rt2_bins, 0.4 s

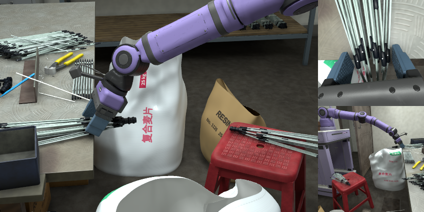R 1152 -46 724, 55 7 -83, 12 -99 0, 72. Camera 1105 1005 1299, -10 -88 -46, -99 12 0

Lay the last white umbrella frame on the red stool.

0 128 128 128 128 128 128 167
